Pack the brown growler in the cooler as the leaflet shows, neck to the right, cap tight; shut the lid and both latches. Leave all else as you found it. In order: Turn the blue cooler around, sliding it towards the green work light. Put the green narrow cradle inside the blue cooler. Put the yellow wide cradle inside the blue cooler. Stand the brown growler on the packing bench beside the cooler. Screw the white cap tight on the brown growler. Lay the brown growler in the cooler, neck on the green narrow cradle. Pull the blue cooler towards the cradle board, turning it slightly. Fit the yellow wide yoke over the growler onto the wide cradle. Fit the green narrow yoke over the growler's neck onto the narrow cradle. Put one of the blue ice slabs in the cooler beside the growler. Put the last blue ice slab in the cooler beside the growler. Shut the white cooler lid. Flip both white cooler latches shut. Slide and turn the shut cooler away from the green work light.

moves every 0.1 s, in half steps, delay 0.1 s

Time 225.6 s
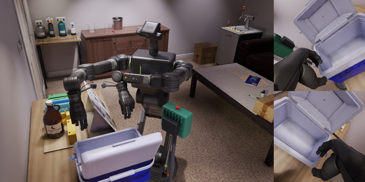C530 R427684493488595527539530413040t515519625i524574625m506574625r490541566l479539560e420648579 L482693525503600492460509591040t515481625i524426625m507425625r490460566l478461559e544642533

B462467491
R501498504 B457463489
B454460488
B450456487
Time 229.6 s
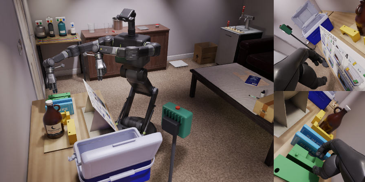C530 R338724649500600500532500405028t515525624i523569625m506568625r490540566l479539560e360674741 L430693642502600491474509596040t515481625i524426625m507425625r490460566l478461559e494642638

hold
R502498499
hold
hold
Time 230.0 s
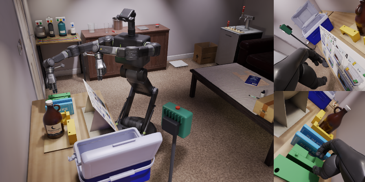C530 R338725649500600500532500405028t515525624i523569625m506568625r490540566l479539560e360674740 L430693642502600491474509596040t515481625i524426625m507425625r490460566l478461559e494642638

hold
hold
R504514501
R504534499
R505552497
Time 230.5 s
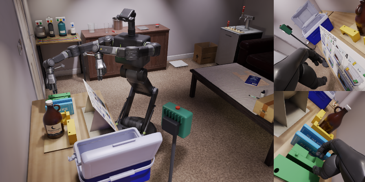C530 R338729649500600500532500405028t515525624i523569625m506568625r490540566l479539560e361675740 L430693642502600491474509596040t515481625i524426625m507425625r490460566l478461559e494642638

R505556497
R504554499
R504546499500500500500e507516489
R504534501e504510491
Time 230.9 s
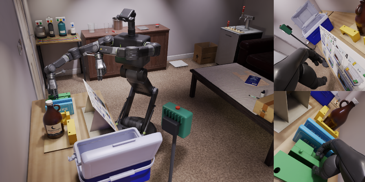C530 R338739648500600500532500405028t515525624i523569625m506568625r490540566l479539560e362680738 L430693642502600491474509596040t515481625i524426625m507425625r490460566l478461559e494642638

R504528501
R503530505
hold
Rt500490503
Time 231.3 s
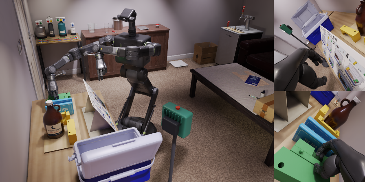C530 R338740647500600499532499405019t515535621i523569625m506568625r490540566l479539560e363680737 L430693643502600491474509596040t515481625i524426625m507425625r490460566l478461559e493642638

Rt500486504
Rt500483504
Rt500480504
R501520511t500477504
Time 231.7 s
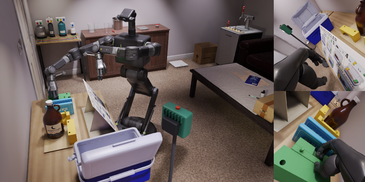C530 R338740647500600499532499405018t515535621i523569625m506568625r490540566l479539560e363680737 L430693642502600491474509596040t515481625i524426625m507425625r490460566l478461559e493642638

R501516511t500476504
R501512511t500477504
R502508509t500481503
R500504506
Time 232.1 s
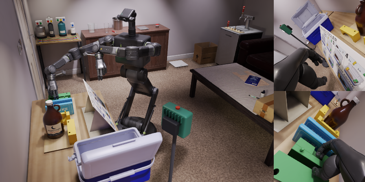C530 R338739647500600500532500405036t515517625i523569625m506568625r490540566l479539560e362680737 L430693642502600491474509596040t515481625i524426625m507425625r490460566l478461559e493642638

R500498508t501490501
R502490507t500496500
R503478505t500501500
R504460501t500509499
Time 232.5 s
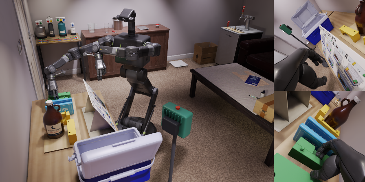C530 R338737648500600500532500405041t515512626i523569625m506568625r490540566l479539560e362679738 L430693642502600491474509596040t515481625i524426625m507425625r490460566l478461559e493642638

R504446501t500512499
R504442501t500511498
R502450500
R502464500
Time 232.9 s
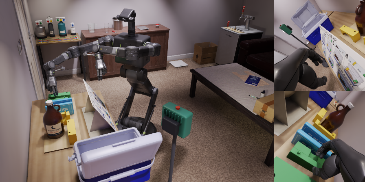C530 R338728648500600500532500405029t515524624i523569625m506568625r490540566l479539560e361675740 L430693642502600491474509596040t515481625i524426625m507425625r490460566l478461559e494642638

Rt500501500
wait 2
R504496501
R504500501
R504514499
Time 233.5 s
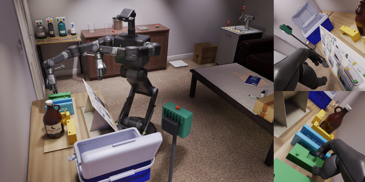C530 R338726648500600500532500405028t515525624i523569625m506568625r490540566l479539560e360674740 L430693642502600491474509596040t515481625i524426625m507425625r490460566l478461559e494642638

R505532495
R506546493500502500500
R506552493e507518487
R505550497e507516489
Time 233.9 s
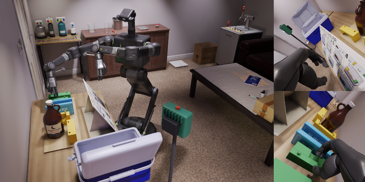C530 R339736647500600500531500405028t515525624i523569625m506568625r490540566l479539560e362678738 L430693642502600491474509596040t515481625i524426625m507425625r490460566l478461559e494642638

R504542501
R504534501
R502524500
R502514500
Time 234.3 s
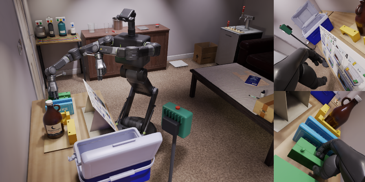C530 R339743647500600500531500405028t515525624i523569625m506568625r490540566l479539560e363681736 L430693642502600491474509596040t515481625i524426625m507425625r490460566l478461559e494642638

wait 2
Rm500501500
hold
Rt500505500i500495500m500495500
Rt500511500i500490500m500490500
Rt500504499i500498499m500498499r500500499
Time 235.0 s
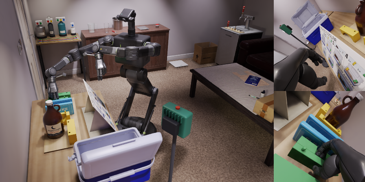C530 R339743647500600500531500405024t515527624i524566625m506566625r490540566l479539560e363681736 L430693642502600491474509596040t515481625i524426625m507425625r490460566l478461559e494642638

Rt501511497i499495498m500495498r500500497l500500498
Rt501517494i499493497m500493496l501500497
Rt501518495i499491498m499491497r500500497
Rt501516495i499491498r500500497l501501497
